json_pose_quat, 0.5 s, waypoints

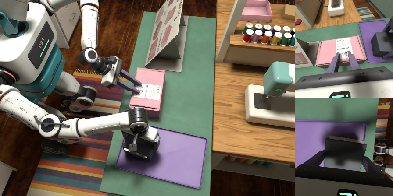R 629 -293 31, 0 0 -100, -98 20 0, 120. L 570 -66 109, 71 1 -70, 2 -100 0, 33. Base. Camera 737 -615 1016, -11 48 -87, 98 18 -2
{"right": {"position": [0.629, -0.293, 0.031], "rotation": [0.001, 0.631, -0.776, 0.001], "gripper": 0.120}, "left": {"position": [0.570, -0.066, 0.109], "rotation": [0.003, -0.923, -0.012, -0.385], "gripper": 0.033}, "base": [0.000, 0.000, 0.000]}

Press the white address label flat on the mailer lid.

{"right": {"position": [0.630, -0.291, 0.036], "rotation": [0.001, 0.884, -0.468, 0.001], "gripper": 0.110}, "left": {"position": [0.568, -0.065, 0.109], "rotation": [0.002, -0.924, -0.012, -0.382]}}
